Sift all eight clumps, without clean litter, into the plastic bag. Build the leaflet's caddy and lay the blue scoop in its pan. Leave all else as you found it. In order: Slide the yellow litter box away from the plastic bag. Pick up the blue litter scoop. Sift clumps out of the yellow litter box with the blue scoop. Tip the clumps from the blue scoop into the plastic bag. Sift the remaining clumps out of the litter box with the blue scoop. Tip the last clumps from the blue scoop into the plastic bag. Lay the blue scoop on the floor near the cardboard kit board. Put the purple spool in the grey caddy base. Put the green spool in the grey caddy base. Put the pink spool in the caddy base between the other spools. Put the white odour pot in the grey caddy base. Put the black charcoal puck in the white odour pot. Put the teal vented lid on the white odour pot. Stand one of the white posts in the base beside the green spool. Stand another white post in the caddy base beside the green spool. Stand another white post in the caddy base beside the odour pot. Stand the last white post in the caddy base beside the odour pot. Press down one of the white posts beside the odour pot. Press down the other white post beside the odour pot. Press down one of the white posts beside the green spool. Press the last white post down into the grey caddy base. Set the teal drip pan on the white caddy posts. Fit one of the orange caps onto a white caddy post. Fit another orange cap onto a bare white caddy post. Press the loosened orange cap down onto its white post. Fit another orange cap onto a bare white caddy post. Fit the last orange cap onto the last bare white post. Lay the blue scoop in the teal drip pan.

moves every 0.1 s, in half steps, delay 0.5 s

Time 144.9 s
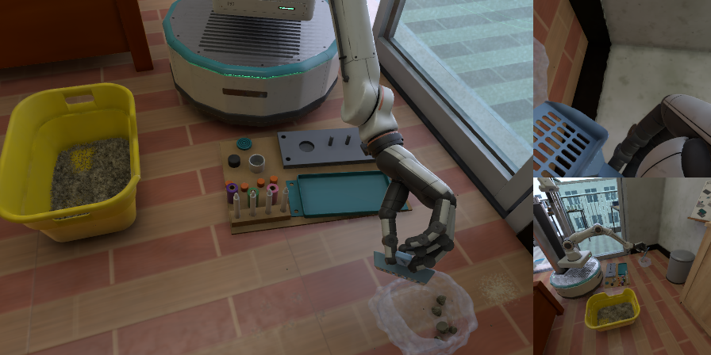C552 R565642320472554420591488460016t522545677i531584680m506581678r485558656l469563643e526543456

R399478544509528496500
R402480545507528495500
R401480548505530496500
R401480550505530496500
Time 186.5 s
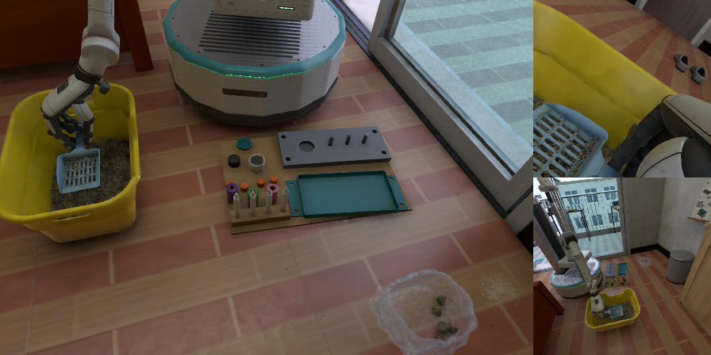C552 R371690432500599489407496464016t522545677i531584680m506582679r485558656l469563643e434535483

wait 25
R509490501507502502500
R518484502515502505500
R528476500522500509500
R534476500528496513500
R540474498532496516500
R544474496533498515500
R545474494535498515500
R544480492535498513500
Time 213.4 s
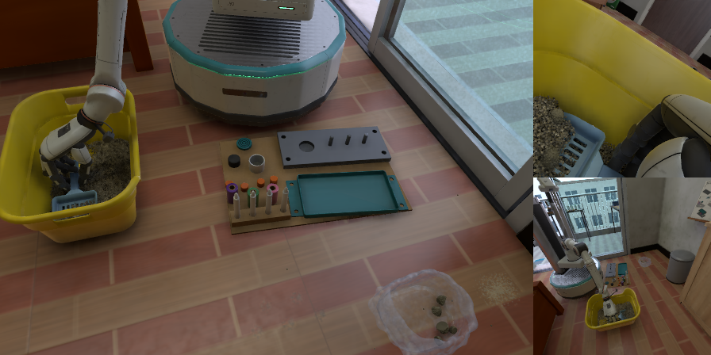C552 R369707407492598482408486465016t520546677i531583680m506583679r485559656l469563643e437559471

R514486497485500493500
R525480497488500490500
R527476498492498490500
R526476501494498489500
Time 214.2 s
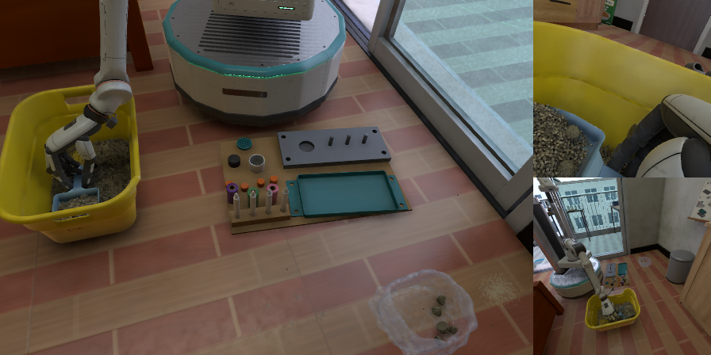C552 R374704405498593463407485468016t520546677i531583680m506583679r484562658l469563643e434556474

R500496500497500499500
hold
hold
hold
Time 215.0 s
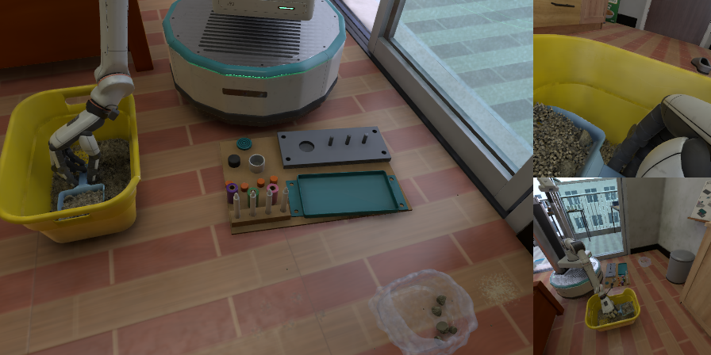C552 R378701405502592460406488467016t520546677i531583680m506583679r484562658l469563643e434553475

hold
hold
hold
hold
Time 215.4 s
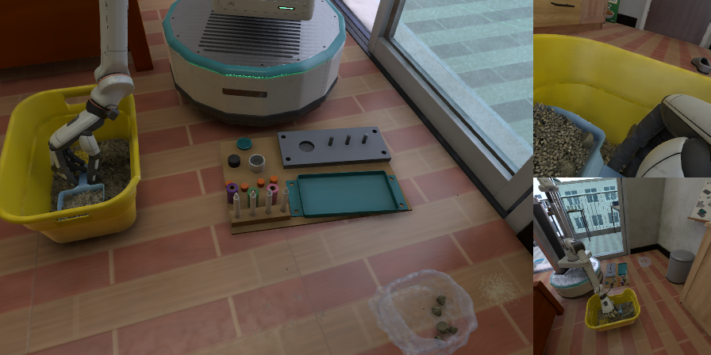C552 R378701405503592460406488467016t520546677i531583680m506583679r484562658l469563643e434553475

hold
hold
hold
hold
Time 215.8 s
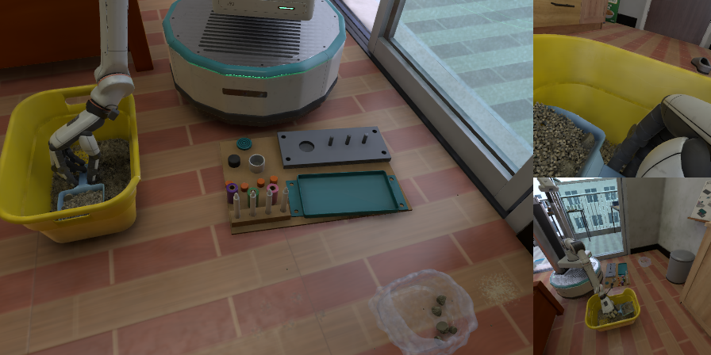C552 R378701405503592460406488467016t520546677i531583680m506583679r484562658l469563643e434553475

hold
hold
hold
hold
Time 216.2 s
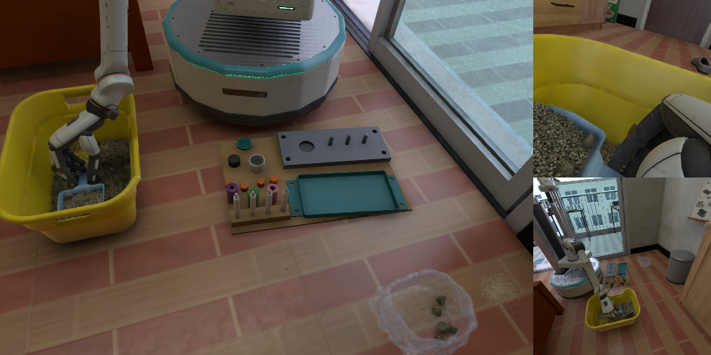C552 R378701405503592460406488467016t520546677i531583680m506583679r484562658l469563643e434553475

hold
hold
hold
hold
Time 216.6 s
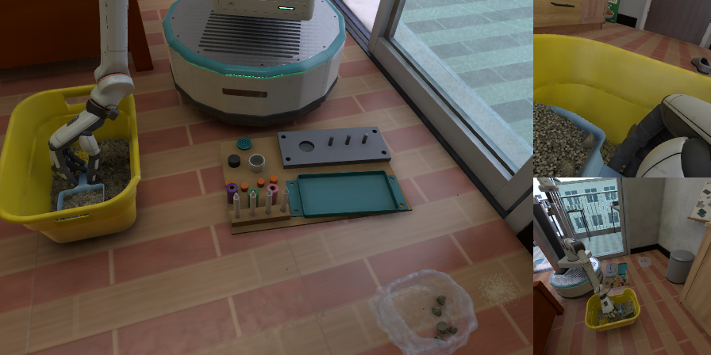C552 R378701405503592460406488467016t520546677i531583680m506583679r484562658l469563643e434553475

hold
hold
hold
hold
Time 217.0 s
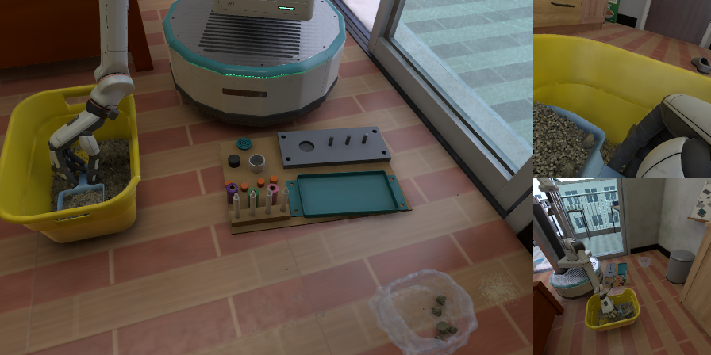C552 R378701405503592460406488467016t520546677i531583680m506583679r484562658l469563643e434553475

hold
hold
hold
hold
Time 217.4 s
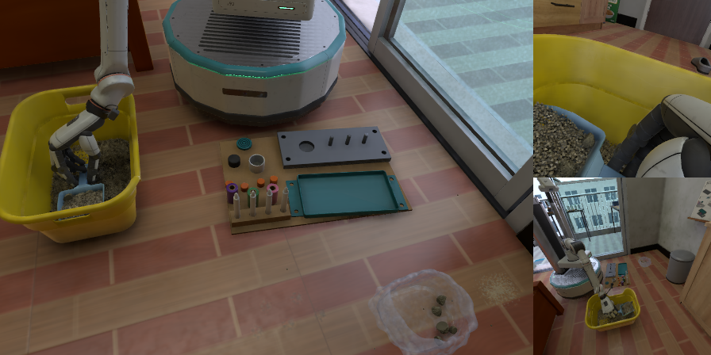C552 R378701405503592460406488467016t520546677i531583680m506583679r484562658l469563643e434553475

hold
hold
hold
hold
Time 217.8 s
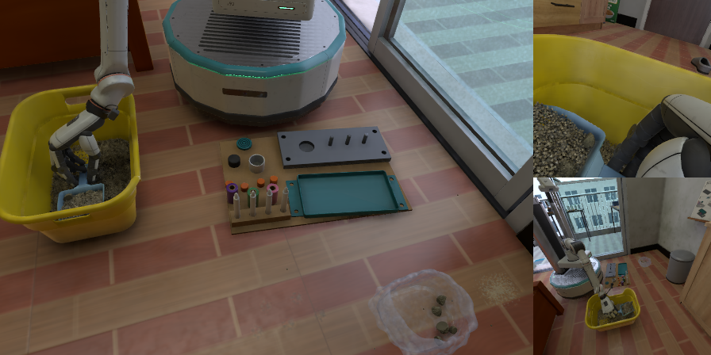C552 R378701405503592460406488467016t520546677i531583680m506583679r484562658l469563643e434553475

hold
hold
hold
hold
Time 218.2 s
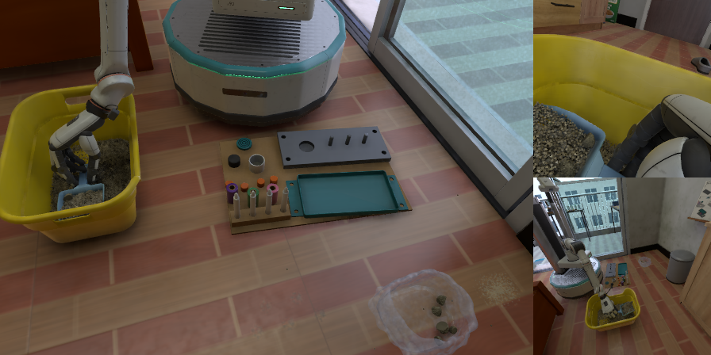C552 R378701405503592460406488467016t520546677i531583680m506583679r484562658l469563643e434553475

hold
hold
hold
hold
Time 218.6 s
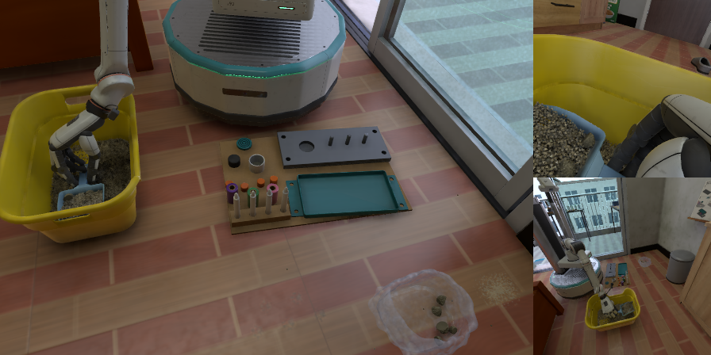C552 R378701405503592460406488467016t520546677i531583680m506583679r484562658l469563643e434553475

hold
hold
hold
hold
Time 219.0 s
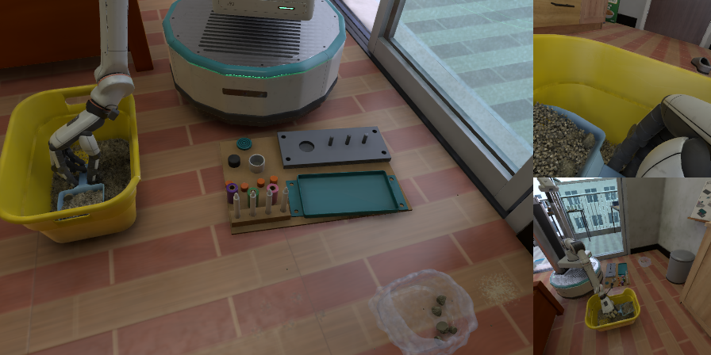C552 R378701405503592460406488467016t520546677i531583680m506583679r484562658l469563643e434553475

hold
hold
hold
hold
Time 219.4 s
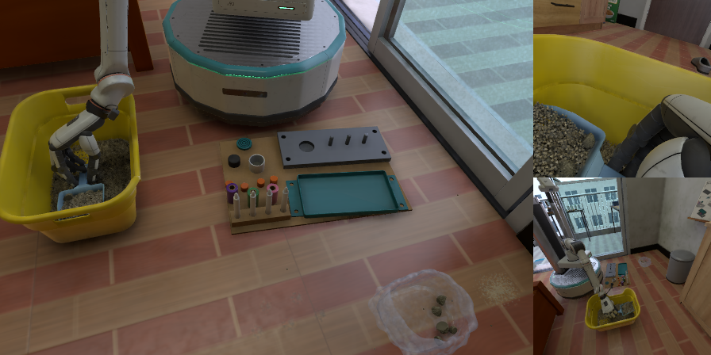C552 R378701405503592460406488467016t520546677i531583680m506583679r484562658l469563643e434553475

hold
hold
hold
hold
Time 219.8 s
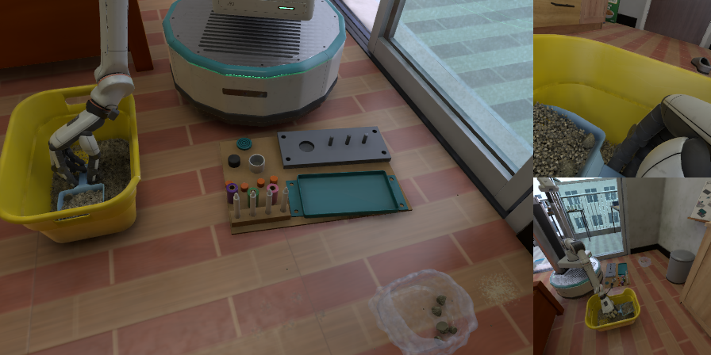C552 R378701405503592460406488467016t520546677i531583680m506583679r484562658l469563643e434553475

hold
hold
hold
hold
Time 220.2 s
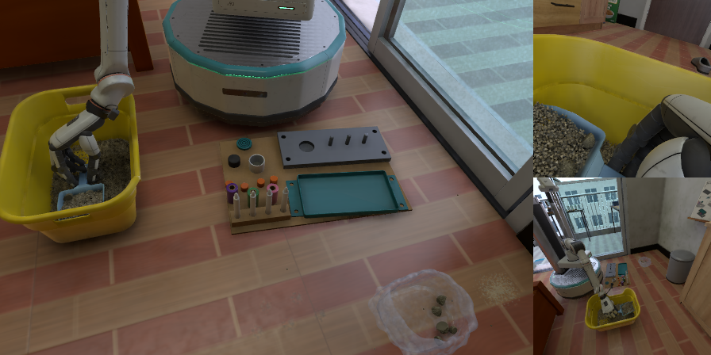C552 R378701405503592460406488467016t520546677i531583680m506583679r484562658l469563643e434553475

hold
hold
hold
hold
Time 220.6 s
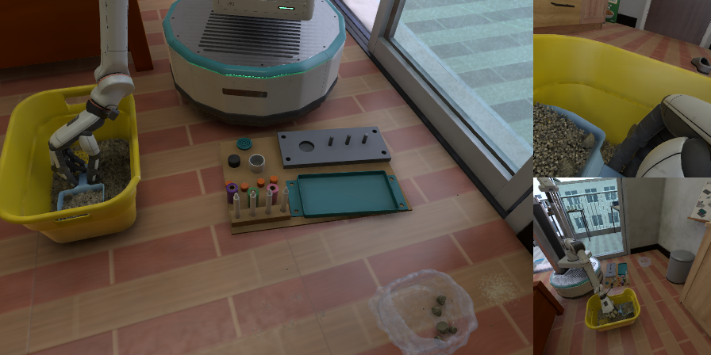C552 R378701405503592460406488467016t520546677i531583680m506583679r484562658l469563643e434553475

hold
hold
hold
hold
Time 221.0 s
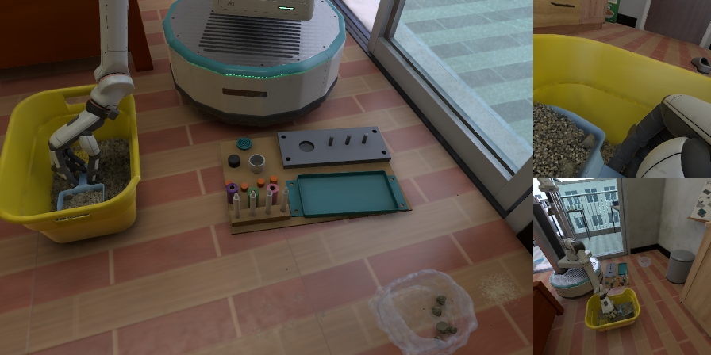C552 R378701405503592460406488467016t520546677i531583680m506583679r484562658l469563643e434553475

hold
hold
hold
hold
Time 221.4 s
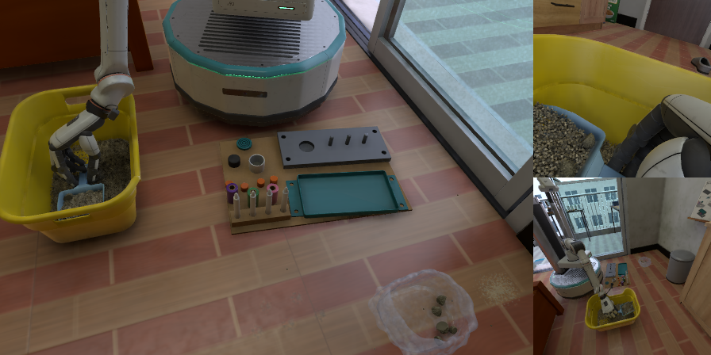C552 R378701405503592460406488467016t520546677i531583680m506583679r484562658l469563643e434553475

hold
hold
hold
hold
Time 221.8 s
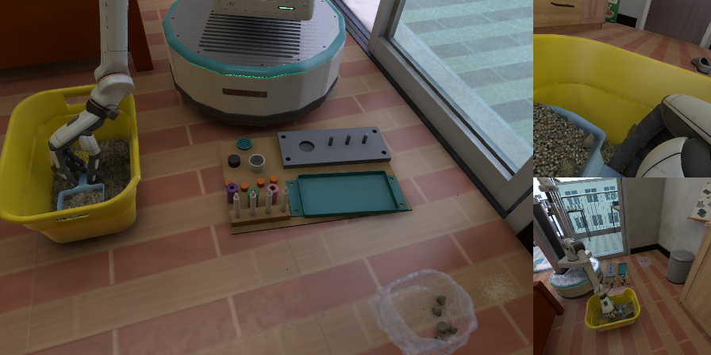C552 R378701405503592460406488467016t520546677i531583680m506583679r484562658l469563643e434553475

hold
hold
hold
hold
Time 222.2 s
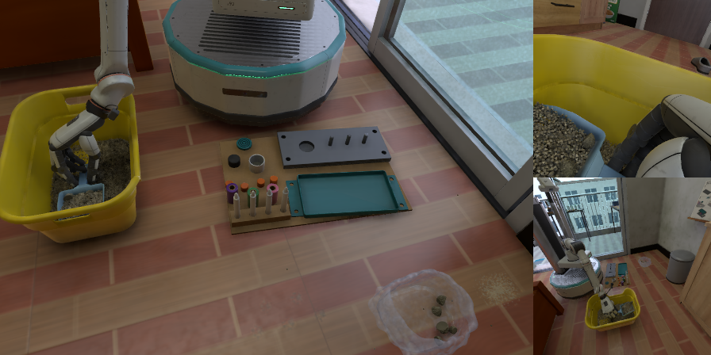C552 R378701405503592460406488467016t520546677i531583680m506583679r484562658l469563643e434553475

hold
hold
hold
hold
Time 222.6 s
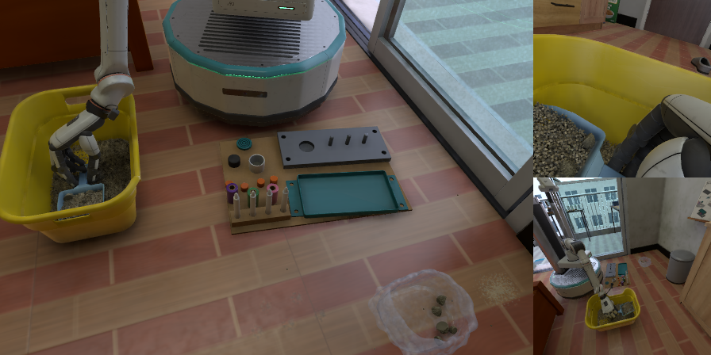C552 R378701405503592460406488467016t520546677i531583680m506583679r484562658l469563643e434553475

hold
hold
hold
hold
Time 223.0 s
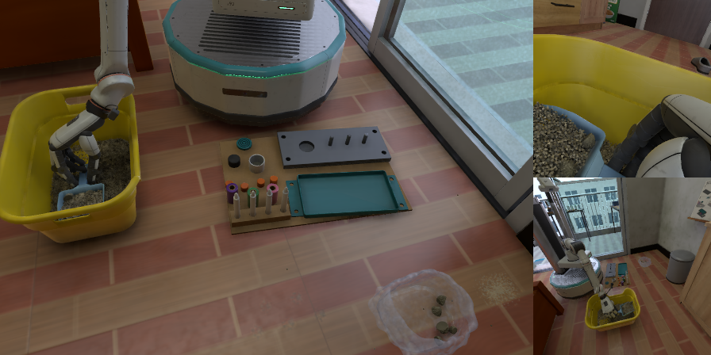C552 R378701405503592460406488467016t520546677i531583680m506583679r484562658l469563643e434553475

R502498499499500496500
R504502500498498494500
R507502502498498494500
R507504502498498494500
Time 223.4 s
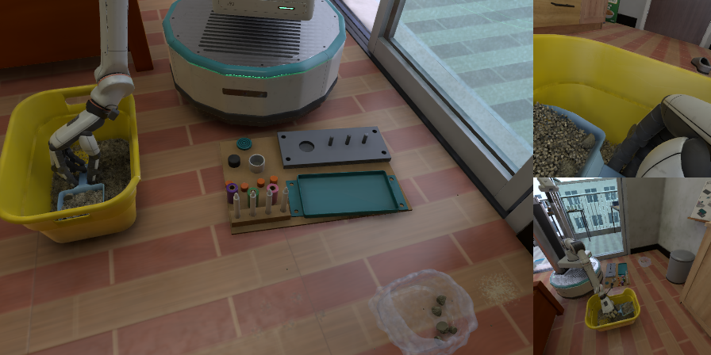C552 R378701405503592460406488467016t520546677i531583680m506583679r484562658l469563643e434553475

R506504500498498494500
R508504499497498493500r501497498
R509502501497498493500r501494496
R509502501498498494500r501491494
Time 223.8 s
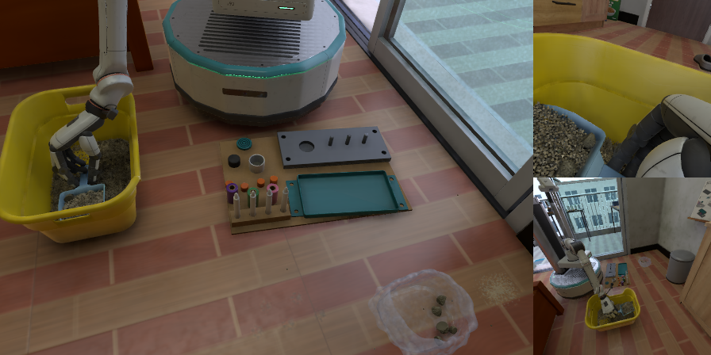C552 R378702405505592460406491466016t520546677i531583680m506583679r484562658l469563643e434554475

R513504500500498494500r501497498
R513506500500498494500r500501501
R513504501500498494500t502525492r500504503
R511504502500498494500t501525492m501490496
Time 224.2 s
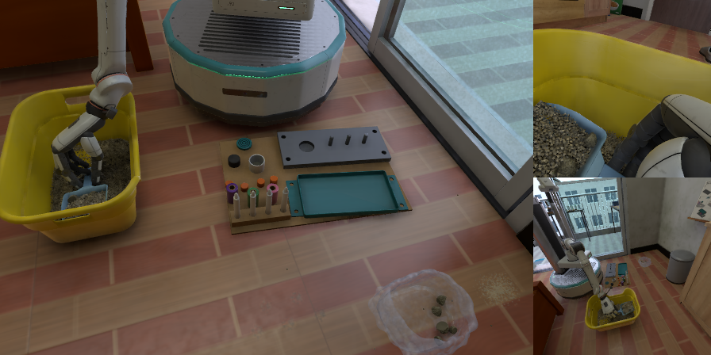C552 R380704405510591459406495465016t520545677i531583680m506583679r484562658l469563643e433554475

hold
R504500499
hold
hold
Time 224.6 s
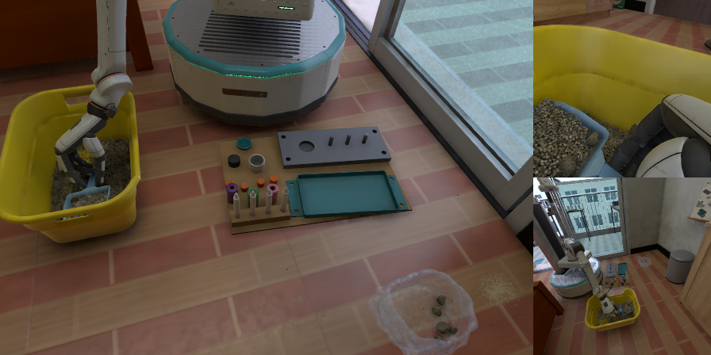C552 R383705406514590459407499465016t521545677i531584680m506582679r485557656l469563643e433555476

hold
hold
hold
hold
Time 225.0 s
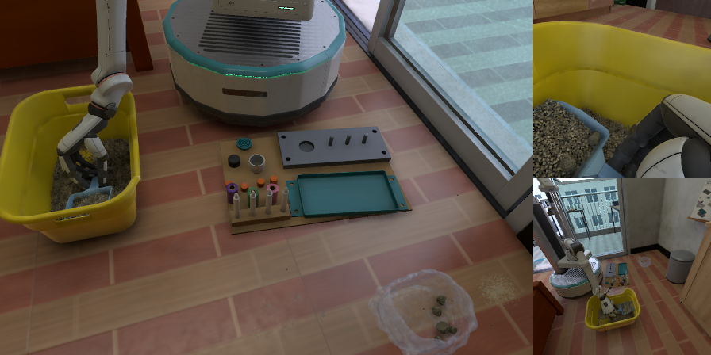C552 R384706406517590459407501464016t522545677i531584680m506581679r485559657l469563643e433555476

hold
hold
hold
hold
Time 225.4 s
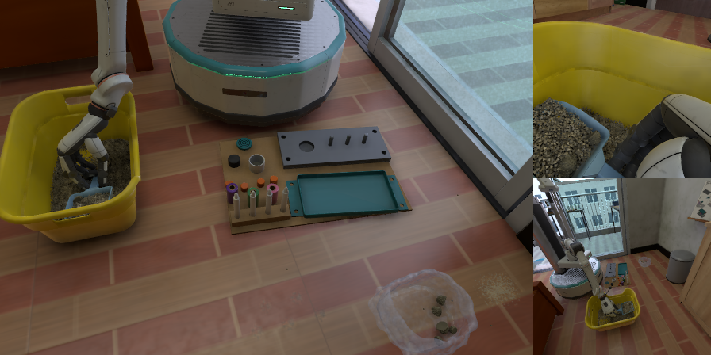C552 R384706406517590459407501464016t522545677i531584680m506581679r485559657l469563643e433555476

hold
hold
hold
hold
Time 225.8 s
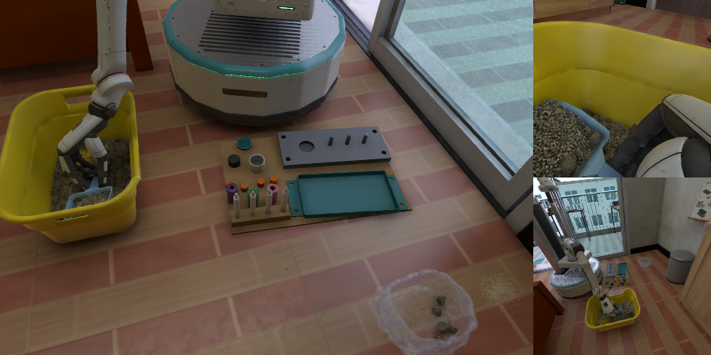C552 R384706406517590459407501464016t522545677i531584680m506581679r485559657l469563643e433555476

hold
hold
hold
R499494503501498504500
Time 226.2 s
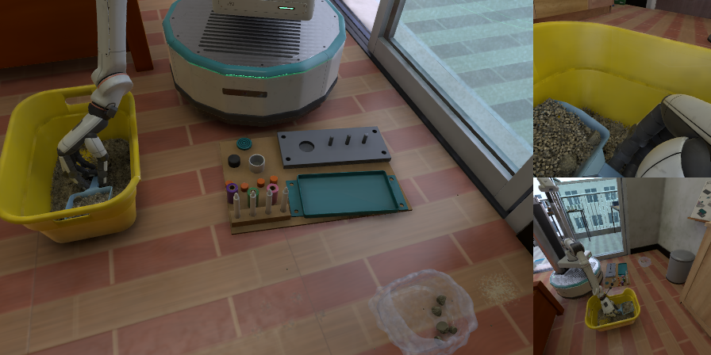C552 R384706406517590459407501464016t522545677i531584680m506581679r485559657l469563643e433555476

R496490506503500507500
R496486508503500507500
R494486513504502509500
R487482528505502509500
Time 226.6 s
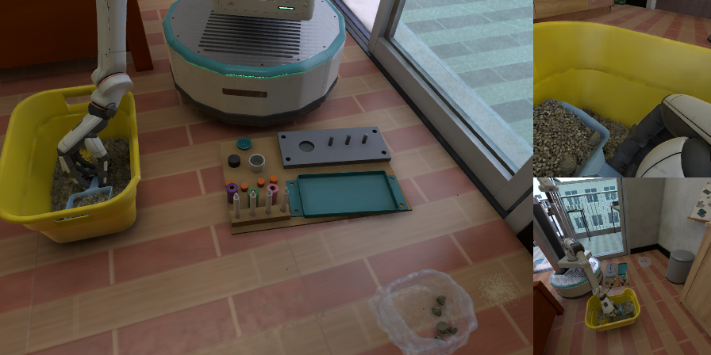C552 R384706406517590459407501464016t522545677i531584680m506581679r485559657l469563643e433555476

R480480544507502508500r499502501
R473478559507502508500r499502502
R473480566507500508500r499503503
R473482566509500507500
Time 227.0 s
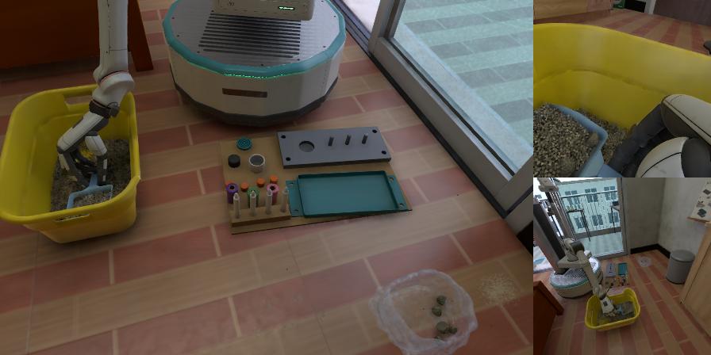C552 R383704408511591461406496465016t522545677i531584680m506581679r485559656l469563643e433553476

R474482561508500505500
R478486551506500504500
R485490535503502503500
R494494517
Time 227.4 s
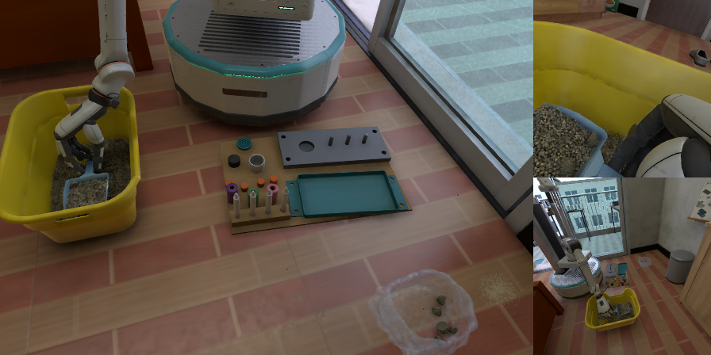C552 R377700420505594466406492466016t522545677i531584680m506582679r485560657l469563643e431547480

hold
hold
hold
R500496500
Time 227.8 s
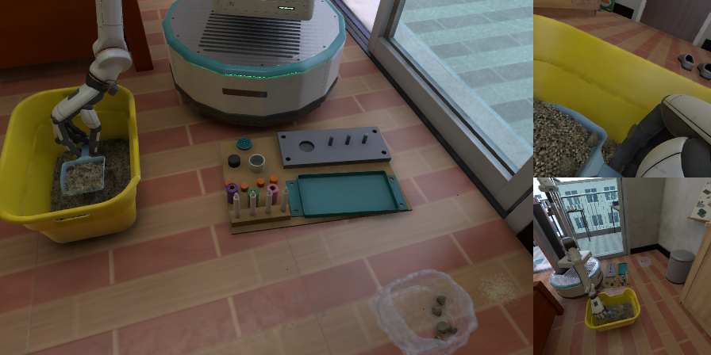C552 R373698431501596471407491465016t521545677i531584680m506582679r485560658l469563643e429544485

hold
hold
hold
hold
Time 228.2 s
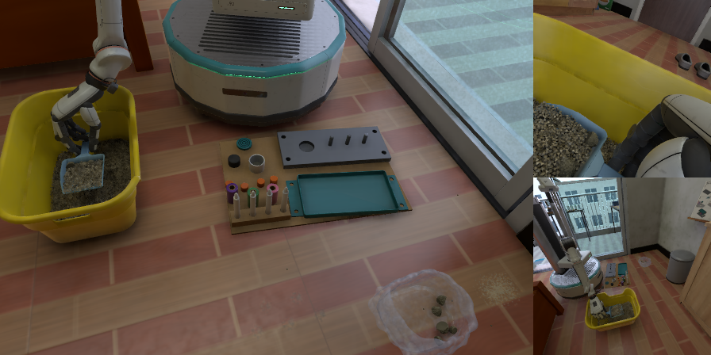C552 R372698432501596471406491466016t521545677i531584680m506582679r485560658l469563643e428543486

hold
hold
hold
hold
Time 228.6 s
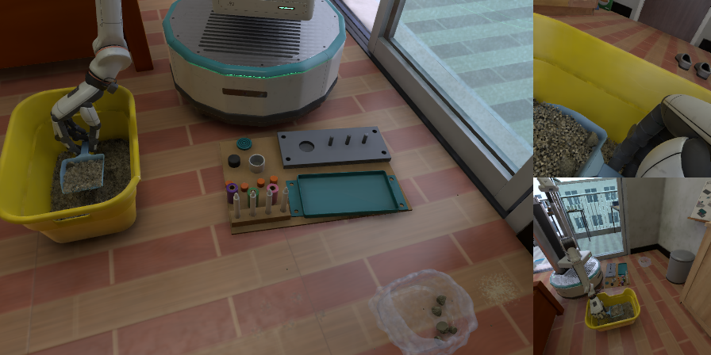C552 R372698432501596471406491466016t521545677i531584680m506582679r485560658l469563643e428543486

hold
hold
hold
hold
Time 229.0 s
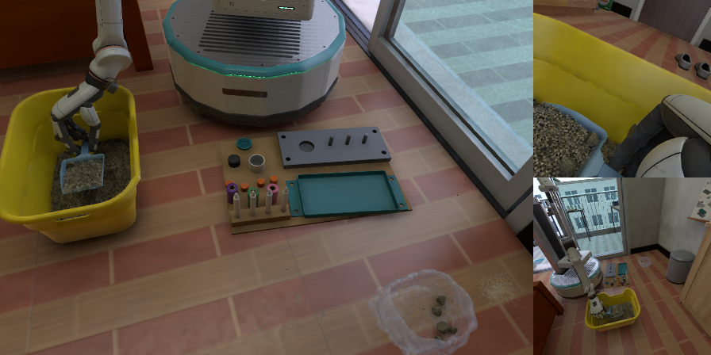C552 R372698432501596471406491466016t521545677i531584680m506582679r485560658l469563643e428543486

hold
R514498503497498499500
R519498506
R484498497497500499500
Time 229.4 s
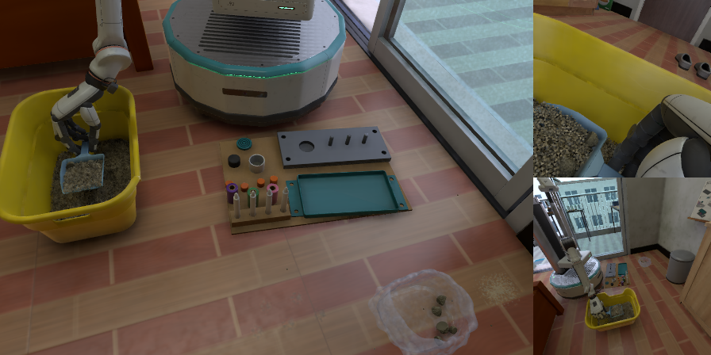C552 R372698432501596471406491466016t521545677i531584680m506582679r485560658l469563643e428543486

R452496486
R502492499500500500500
R558490517505500502500
R510490503506500504500
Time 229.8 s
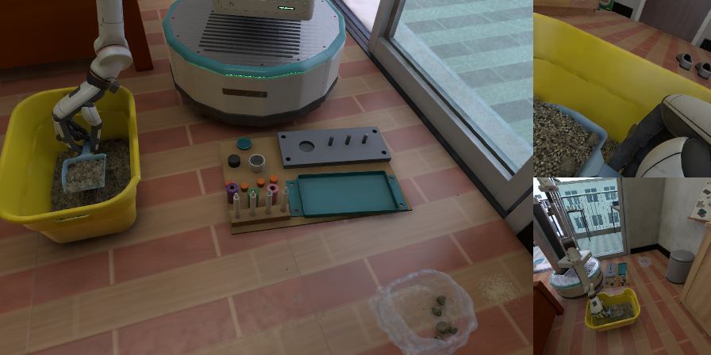C552 R375698432502596471407491465016t521545677i531584680m506582679r485560658l469563643e428542486

R435488480505500502500
R488486496506500500500
R574484519509500501500
R520486503510500503500
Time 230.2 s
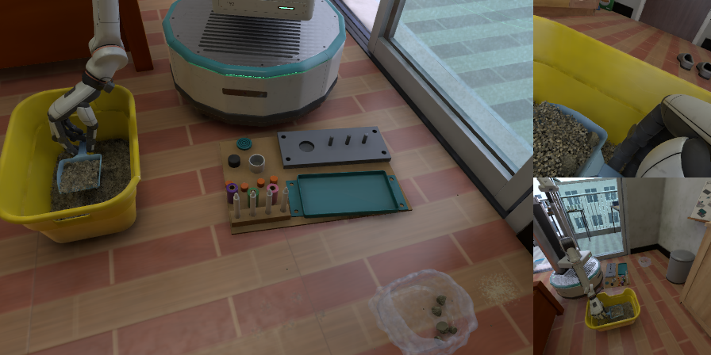C552 R373697432502596471407491465016t521545677i531584680m506582679r484560658l469563643e427543486

R427486476508500504500
R483488494
R579494524
R524498506501500502500
